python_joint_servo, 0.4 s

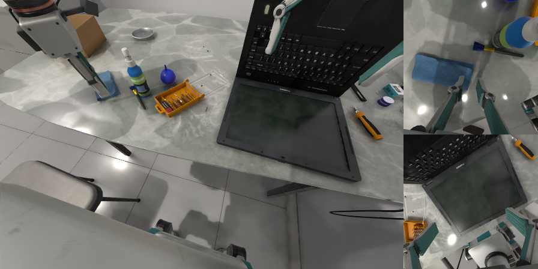R joints 157 25 -81 97 -115 133 -132, 600 -110 174, 0 -1 -100, -34 -94 0, 144. L joints 130 72 -67 121 152 -138 62, 556 396 43, 0 0 -100, -67 -75 0, 28. Torso joints 42. Camera 327 18 321, 48 14 -87, 27 -96 0
right.servo_j([2.740, 0.439, -1.417, 1.695, -2.007, 2.330, -2.310])
right.gripper.move(0.144)
left.servo_j([2.274, 1.248, -1.170, 2.118, 2.655, -2.403, 1.076])
left.gripper.move(0.028)
torso.move(0.042)

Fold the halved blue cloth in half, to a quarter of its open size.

left.servo_j([2.226, 1.254, -1.157, 2.151, 2.575, -2.370, 1.054])
